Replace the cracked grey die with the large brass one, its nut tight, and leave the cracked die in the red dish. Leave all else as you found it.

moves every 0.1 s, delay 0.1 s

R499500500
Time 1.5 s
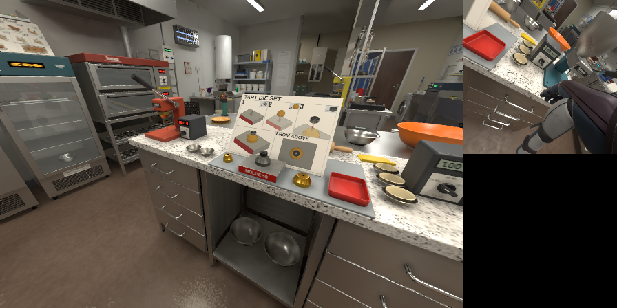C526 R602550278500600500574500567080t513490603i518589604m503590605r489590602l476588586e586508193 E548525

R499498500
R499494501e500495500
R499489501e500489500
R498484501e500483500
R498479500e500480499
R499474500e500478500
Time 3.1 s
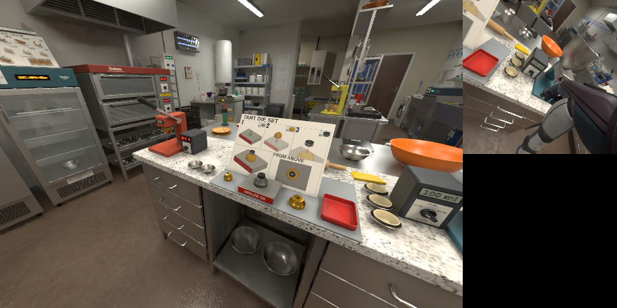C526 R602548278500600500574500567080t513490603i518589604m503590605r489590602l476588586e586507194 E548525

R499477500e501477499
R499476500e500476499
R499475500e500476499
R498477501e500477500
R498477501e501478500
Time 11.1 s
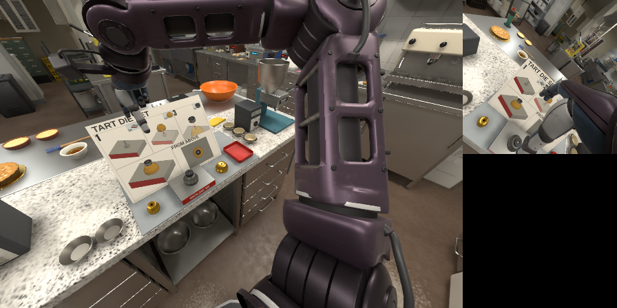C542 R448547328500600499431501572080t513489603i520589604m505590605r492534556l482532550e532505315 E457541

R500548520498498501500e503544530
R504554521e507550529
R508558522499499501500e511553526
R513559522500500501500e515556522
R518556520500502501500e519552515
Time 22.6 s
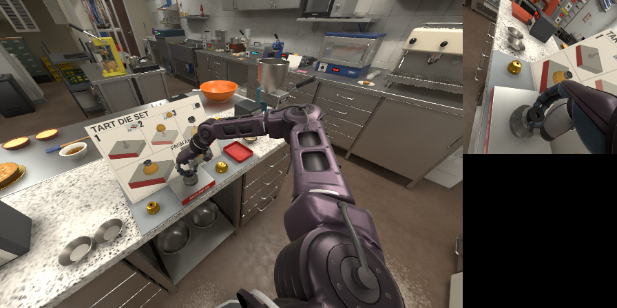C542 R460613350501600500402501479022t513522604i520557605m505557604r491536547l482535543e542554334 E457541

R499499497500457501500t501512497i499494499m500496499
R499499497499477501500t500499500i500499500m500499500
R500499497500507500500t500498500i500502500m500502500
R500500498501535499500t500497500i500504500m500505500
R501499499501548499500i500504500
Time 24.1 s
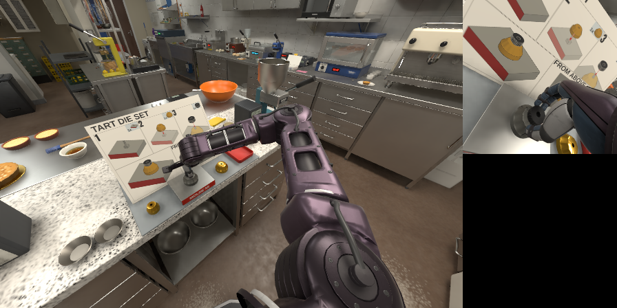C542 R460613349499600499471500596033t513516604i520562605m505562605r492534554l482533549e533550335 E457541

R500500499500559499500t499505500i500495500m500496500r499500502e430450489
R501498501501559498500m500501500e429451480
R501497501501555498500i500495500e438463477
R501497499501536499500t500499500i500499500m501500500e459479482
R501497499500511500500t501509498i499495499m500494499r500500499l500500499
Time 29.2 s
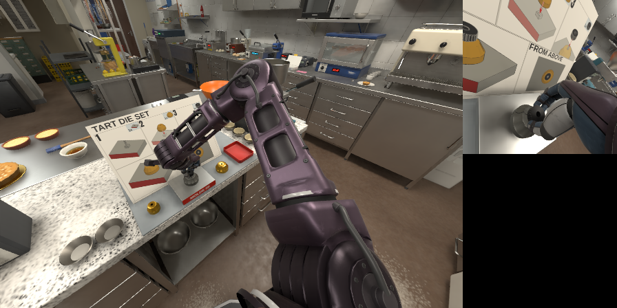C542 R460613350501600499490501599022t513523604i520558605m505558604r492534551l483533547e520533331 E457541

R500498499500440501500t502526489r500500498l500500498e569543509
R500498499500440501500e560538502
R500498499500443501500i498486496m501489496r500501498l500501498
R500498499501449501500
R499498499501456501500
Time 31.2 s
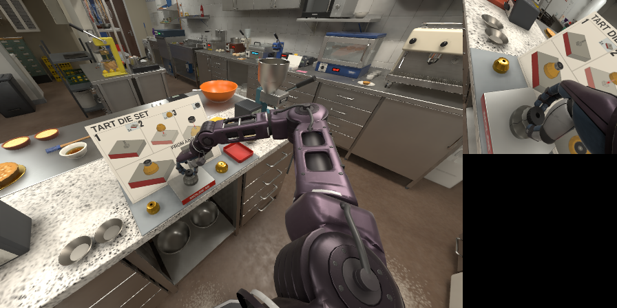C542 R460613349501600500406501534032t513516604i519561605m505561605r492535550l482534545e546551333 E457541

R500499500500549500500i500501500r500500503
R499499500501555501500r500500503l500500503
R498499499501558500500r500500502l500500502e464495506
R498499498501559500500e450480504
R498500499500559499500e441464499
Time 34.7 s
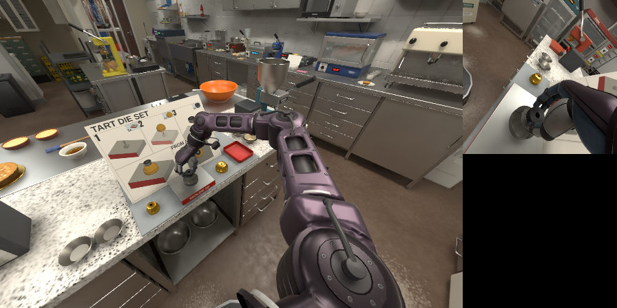C542 R460612350500600499414499448026t513519605i520558605m505557605r491536547l482535543e537557335 E457541

R501499498501548499500t499498500i500504500m500505500
R501499498501549500500
R500499498500545500500t500498500i500501500r500499502l500499501
R499500498500543500500r500498505l500498505
R499500498500543500500r500500504l500499504
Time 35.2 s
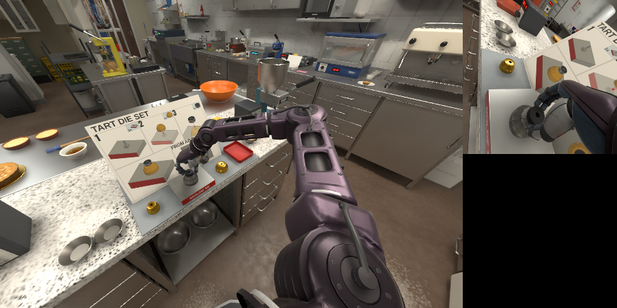C542 R460612350501600500403501523033t512517605i520562605m505562605r492535549l482534544e546551333 E457541

R499500498500545500500r500500502
R499499499500551501500r500500502l500500501
R499499500501556501500l500500501
R499499500501559500500l500500501e463497506
R498500499501559500500r500500502l500500501e448480503
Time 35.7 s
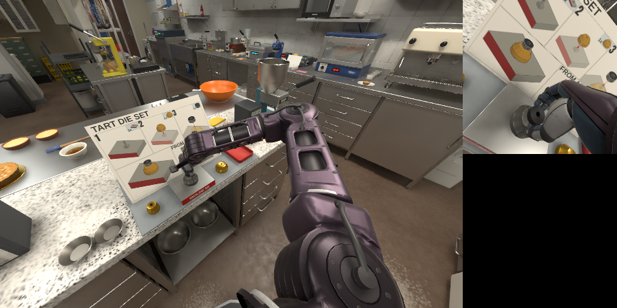C542 R460612350500600499446500584033t512516605i520562605m505562605r492534553l481534547e541552334 E457541

R498500498500559499500l500500501e438462497
R500499499501559499500t500505500i500495500m500495500r500499502l501499502e431452488
R501497500501560498500e430454480
R501497500501554498500t500505500m500499500r500500501e439466477
R500498499500534499500t500504499i499499500m500498499e461481483
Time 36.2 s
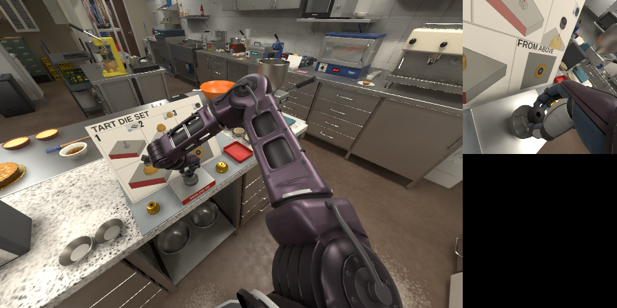C542 R460613350500600500540500592026t512520605i520558605m505559606r492533555l482533550e513536331 E457541

R500498499500508500500t502514496i499494498m500493497r500501499l500500499
R501499499500477500500t503525491i498487496m500487495r500500497l500500498e511488499
R501499499500454500500t504529488i498485495m499485494l501500498
R501498498500443499500t503527489m500488495r500500498l501501498e549503512
R500499498500441500500t502528488m500487495r500500498l501501498e564523518
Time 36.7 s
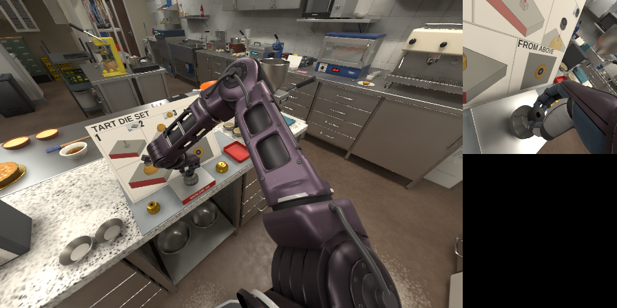C542 R460613350500600500521500598022t514523604i520557605m504557605r492534553l482533548e508528327 E457541

R500499498500441500500r500500498l500500498e572538517
R500498498500441501500t500527489m500488495r500500498l500500498e570543510
R499498499500441500500t500525490r500500498l500500498e561540503
R500498499500443500500t500524490r500500498
R500498499500449501500t500523491i499487496m500488495r500500498l500501498
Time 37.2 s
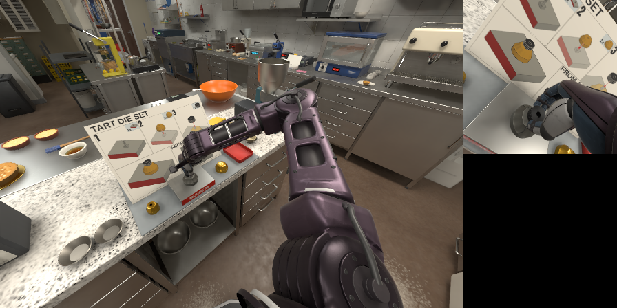C542 R460612349502600500423502564022t514523604i520558605m505558605r492534550l482533544e541546333 E457541

R499499499500456501500m500489496r500501498
R499498499500460501500t500522492i498488497e506510500
R499498500500460501500i498489497l500501499e503522502
R499498500500458501500r499501499e499530503
R499499499500454500500
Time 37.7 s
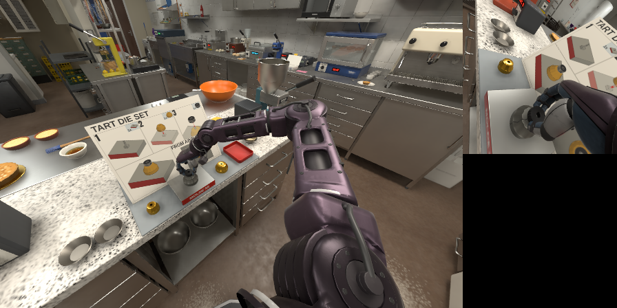C542 R460613350501600500400501498022t513522604i520557605m505557605r492535547l482535543e544553333 E457541

R499498499500448500500t500521493m500491497
R499498498500453501500t500512497i499494499m500495499
R498498498500472501500t500501500i500499500m500499500
R499498498t500499500i500501500m500501500r501500500
R500499498500499499500
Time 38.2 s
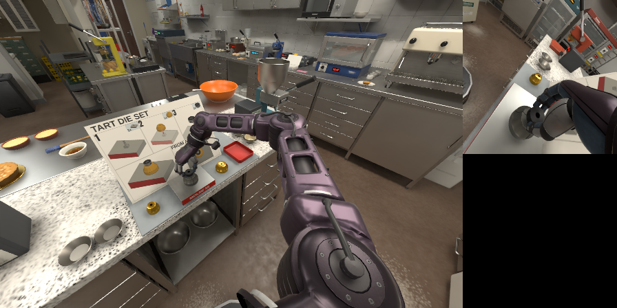C542 R460612350499600500417499444025t514520605i520557605m505557605r491535547l482535542e536558334 E457541

R500499498
hold
Rt499503499
R500499498500502500500t499499499i500504500m500504500
R500500499501520499500t499498499
R500500499501540499500i500502500m500502500
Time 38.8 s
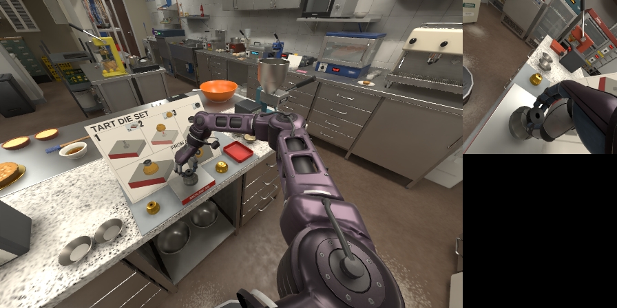C542 R460612349500600500417500444027t513519604i520559605m505559605r492535547l482535542e536558335 E457541

R501499498501550500500e529484494
R500498498501548501500t500499501r499499501l500500502
R500499498500544501500i500501500m500501500r499499505l500499503
R499500497499543501500r500499504l501498505
R499500498500543500500l500499503
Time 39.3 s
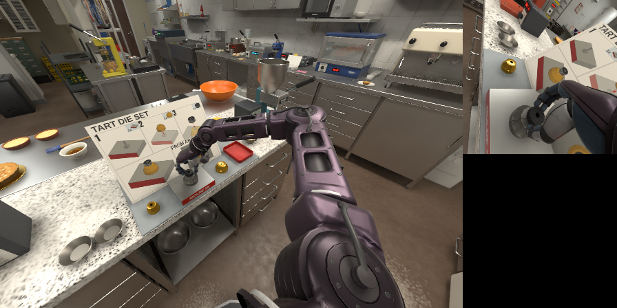C542 R460612350501600501401501513032t512517604i520561605m505561605r492534549l482535544e546552333 E457541

R499500499501547500500r500500502l501498503
R499499500501553500500l500499502
R499499500501557501500m501500500r500500502
R498499499501559501500r500500502l500500501e457490505
R498500498500559500500l500500501e446474502
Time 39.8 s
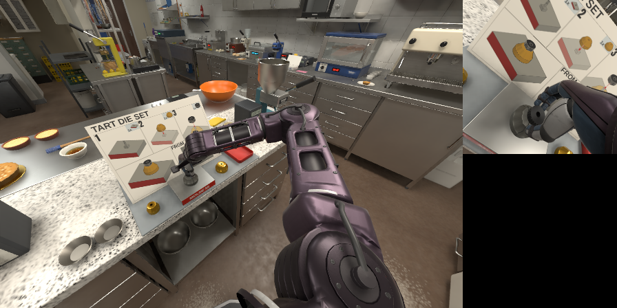C542 R460612350500600500443501582033t512516605i520562605m505562605r492534553l482532549e540552334 E457541

R499499499500559499500r500500502e434456494
R500499500501559498500t500505500i500496500m500495500e430451485
R501498501501559498500e431457478
R501497500501548499500t500505500i500496500e446472479
R500497499501527500500t500501500i499500500m500499500e469483485
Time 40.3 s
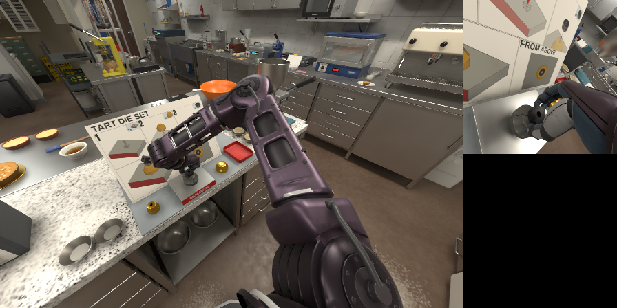C542 R460613350500600500545500589026t512520605i520559605m506559605r492534555l482532550e506532328 E457541

R501498498500498499500t502512497i499495499m499495498r500500499
R501499499500469499500t503524492i498489497m499489496r500500497l501501498e517490501
R501499499500450499500t504531487i498485496m499485494
R500499498499442500500e554509515
R500499498499441500500t502531487i499484495m500486494r500500498l500500498e569528519
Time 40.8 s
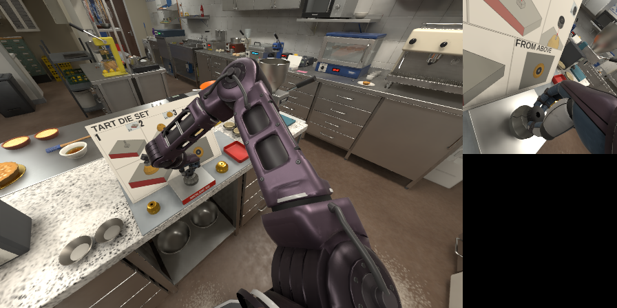C542 R461612350500600500525500597022t514522604i519558605m505557605r492534553l482533548e509528327 E457541

R499499499499441501500t501529488r500500498e573541516
R499499498500441501500t501528488i498484495r500500498l500500498e567544508
R499499498500441500500t501525490i498487496m500488495r500500498l500500498e556536501
R500499499500444500500t501521492i498490497m500490496r500500498
R500499499500451501500t501519494i498491498m500491497r500500498l500501498
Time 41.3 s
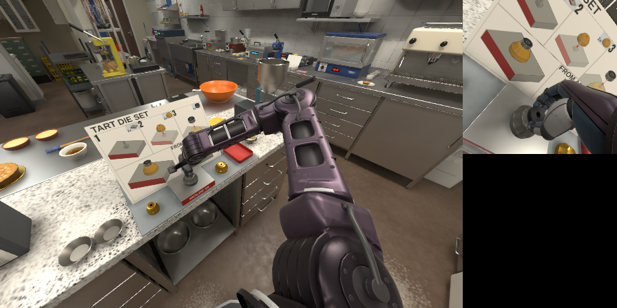C542 R460613349501600499432501573021t513523604i520557605m505557605r492534550l482533545e539545333 E457541

R499498499500458501500t501517495r500501498
R499499499500460500500t501517495i499492498m500492498e503512501
R499499499501460500500t501516495l500501499e502523502
R500499499500458500500i499493498m501494498r499501499e498530503
R500499499500452500500t500516495
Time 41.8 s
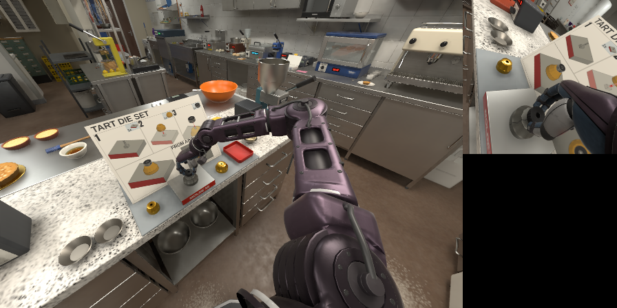C542 R460612350501600500400501508022t513522604i520557605m505557605r492535548l482534543e544550333 E457541

R499499498500447500500t500515496i499493498
R499498497500458501500t500507498i500497499m500497499
Rt500499500i500501500m499500500r501500500
R499499498500510500500t500497500i500503500m499503500
R500499498501537499500t500496500i500505500m500505500
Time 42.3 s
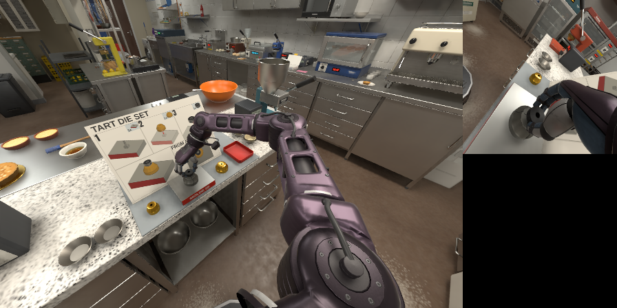C542 R460612349500600500417500444024t513520604i520558605m505557605r491535547l482535543e536559334 E457541

R501499498501549499500i500503500m500504500e528484494
R501499498501549500500
R500499498500545501500t500499500r500499504l500500502
R499500498500543501500r499499503l500499503
R499500498500543501500r499499506l501498505
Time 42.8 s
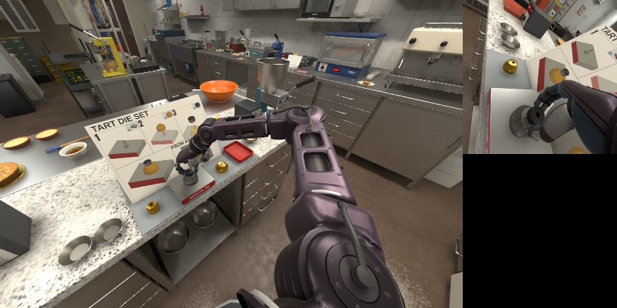C542 R460612350501600501401501510032t513516604i520562605m505562605r492535548l482535543e546552333 E457541

R499500498500545500500t499500500l500499503
R499499499501552501500r500500504l500500502
R499499500501557500500l500500501
R498499500501559500500m501500500l500500501e461493506
R498500499500559500500l500500501e448477503
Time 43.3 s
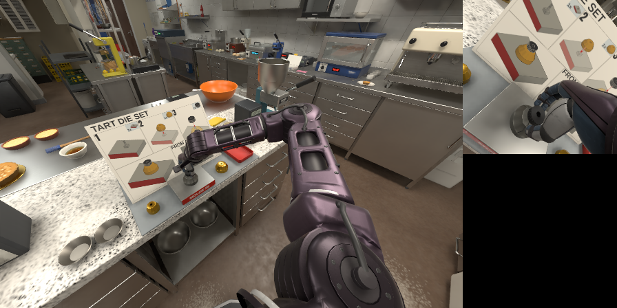C542 R460612349500600500439500579033t512516604i520562605m505562605r492534555l482534548e541552334 E457541

R499500498501559500500l500500501e437459496
R500499499501559499500t500505500i500496500m500495500l501499502e431451487
R501498500501559498500m500498500e430454479
R501497500501552499500t500505500i500496500m500501500e441467477
R500497499501533499500t500502499i499500500m500498499e463481483
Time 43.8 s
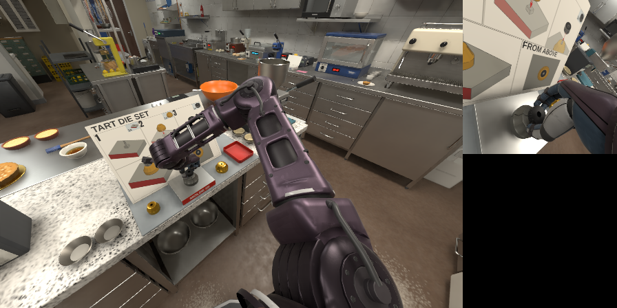C542 R460613350500600500541500591027t512520604i520559605m506560605r492534555l482533550e506533328 E457541

Rt501512497i499495499m499493498r500500499l500500499
Rt503523492i498489497m499487496r500500497l500500498
Rt503521493m499489496
Rt503522493i499489497l501500498
Rt502520493i499490497m500492497r500500498l501500498
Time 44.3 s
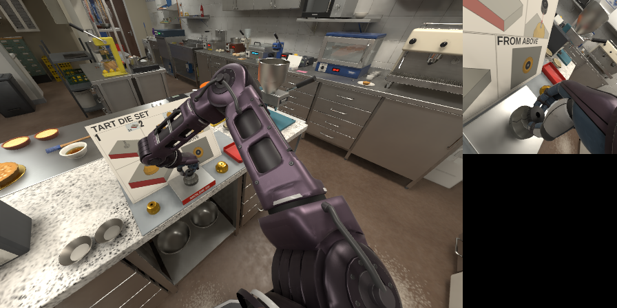C542 R460612350500600501558499582023t512522604i520558605m505557605r492534553l482533548e503531326 E457541

Rr500500498
Rr500500498l500500498
hold
R501498498r500500498l500500498
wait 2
R501498499500478500500t502523492i498489497m500490496r500501498l500501499e513492501
R501498499500456500500
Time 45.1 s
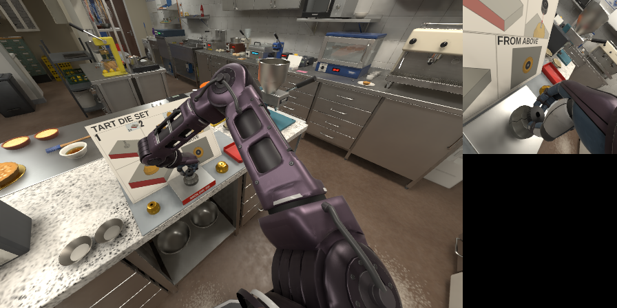C542 R461612350501600500551499586022t513522604i520558605m505557605r492534549l482533544e504530326 E457541

R501498498499442500500t502526490i498487496m500489496l500501499e549500512
R501499498499441500500t502528488i498486495m500488495r500501499l500501499e563520518
R500499498499440500500i498485495e573536518
R500499498500440501500t502527489e570541511
R500498499500440501500t501527489m500487495r499501500l500501500e562540504
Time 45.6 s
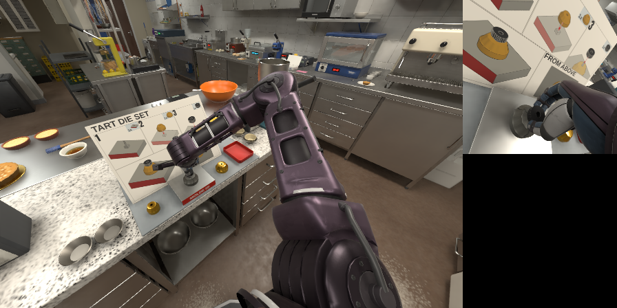C542 R460612349501600499457501590022t513523604i520558605m505557604r492535547l482534543e531539333 E457541

R500498498500441501500
R500499498500448501500t501526489
R500499498500455501500
R500498499500460501500t501525490i499486496m500488495e508507499
R499498499500460501500e505518501
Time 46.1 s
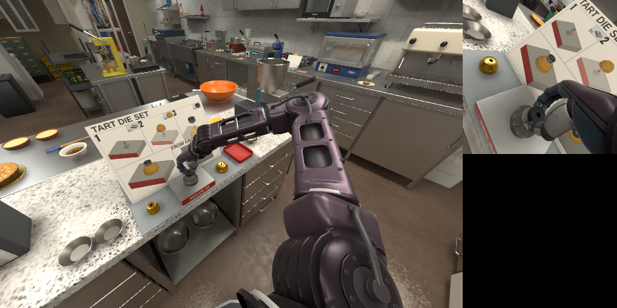C542 R461612349501600500406501534022t512523604i520558605m505558605r491536547l481535543e544545332 E457541

R499498499500459501500e500528503
R499498499500457500500
R499498499500451500500t502524491i498488497m500488496
R499498498500450501500t501517495i498492498m500492498
R499498498500466501500t500505499i499497499m500498499
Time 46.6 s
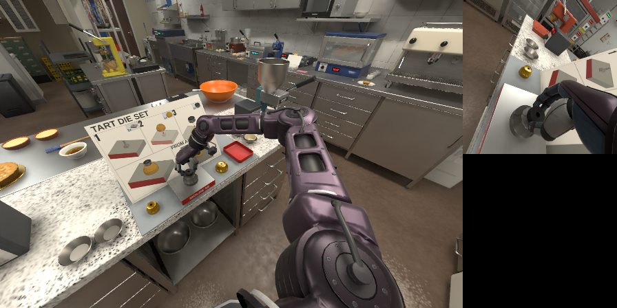C542 R461612350501600500408501462022t512523604i521557605m505558605r491536547l481535543e541554334 E457541

R499498497500491500500t500499500i500501500m500501500
R500499498501522499500t499498500i501503500m500504500
R500499498501543499500t499498499i501504500m500505500
R501499498501550500500
R500499498500547501500t500497500i500501500m500501500r500500501l500500501
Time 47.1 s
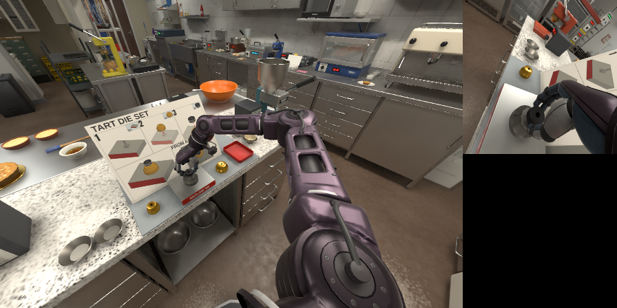C542 R460612350501600501401501486030t512519604i521561605m505562605r491536547l481535543e543554333 E457541

R500500498500544501500t501498500i499500500r500498502l500499503
R499500498500543500500i499500500r500499502
R499499498500544500500t501499500i499501500r501498503l501498504
R499499499501548501500r500499505l500500502
R499499499501554501500t500500501l500500501
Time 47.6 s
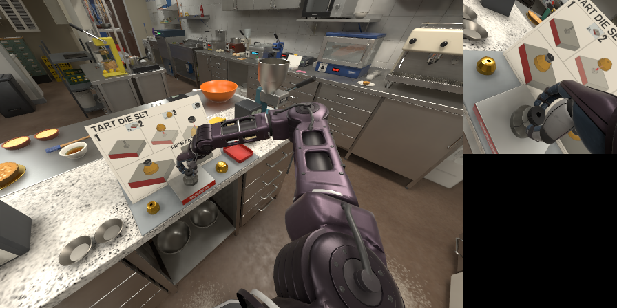C542 R461612349501600500414501550032t512517604i520562605m505562605r492534551l482534547e546551333 E457541

R498499500501558500500r500500503l500500501e466498506
R498499499500559500500r500500502e454487505
R498500499501558500500e445473501
R499500499501559499500t500503500i500499500m500498500r500500501l501499502e433455492
R501499500501559498500t500506500i500496501m500496501e429451483
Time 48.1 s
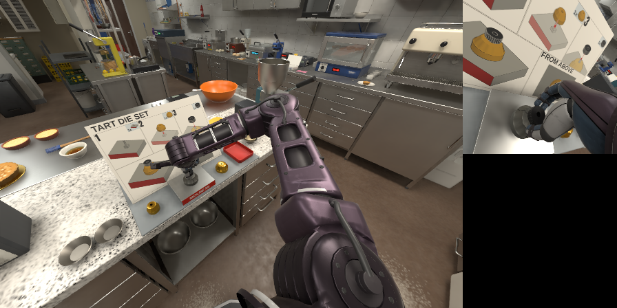C542 R460613349499600499502501600032t512517605i520562605m505562605r492534555l482533549e522542334 E457541

R501497500501559499500e432458477
R501497499501544499500t500504500i500495500m501500500e451474480
R500498499500523499500t501508498i499496499m500496498e473486487
R501499499500492499500t503520494i498490497m499490496r500500498l500500498
R501498499500464500500t505530487i498485495m499485494
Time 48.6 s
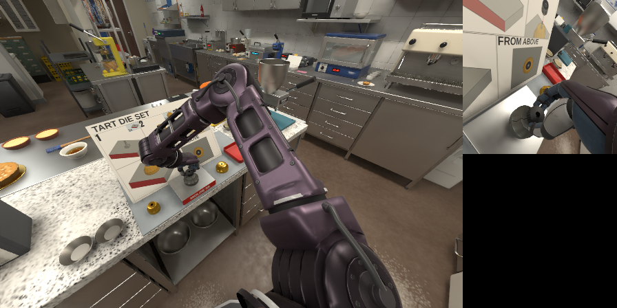C542 R461612350500600500557500582024t511521605i520558606m506559605r492534555l482533550e504531327 E457541

R501498499500447500500t505531487i498485495r500500497l501500498
R500499498499441500500t504532486i498484495m500487495l501501498e557512515
R499499498499440500500t502530487r500500498e569531518
R499498498500440500500t502527489i499485496m500488496r500500498l500500498e571542514
R499498498500441501500t502523491i499487496m500490496r500500498l500500498e565542506
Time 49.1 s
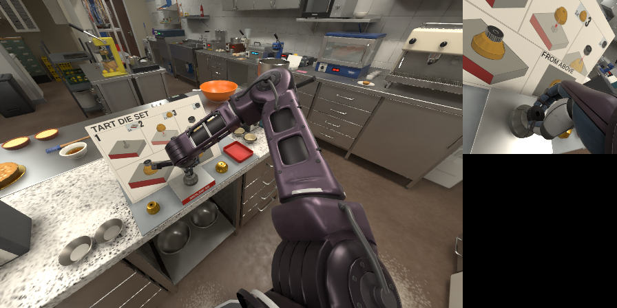C542 R460612349501600499461501592022t513523604i520558605m505557605r492533552l483533546e530538332 E457541

R499499498500442500500t501520493i499489497m500491497r500500498e551534500
R500499498500446500500t501515496i498491498m500493498r500500498l500500498
R500499498500452500500t501513496i499493498m500494498r500500498l500501498
R499498498500457501500t501512497m500495499r500501498
R499499499500459501500e504515501
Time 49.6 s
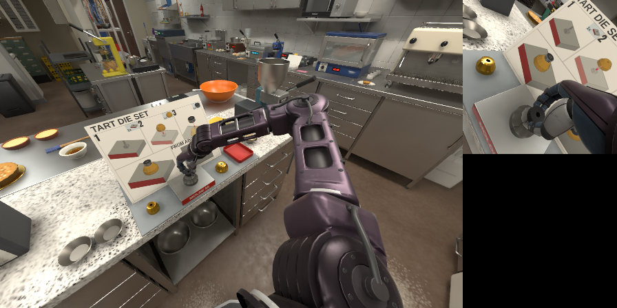C542 R460612349501600500407501536023t512522604i520558605m505558605r492533549l482534544e544546332 E457541

R499498499500459500500t502517495i499491498m500493498l500501499e499526503
R500499498500456500500t503521493i499491498m500492497r500501499
R500499498500451500500t502521493i498489497m500491497
R499498497500448501500t501516495i499492498m500494498
R499498497500463501500t500505499i499497499m500498499
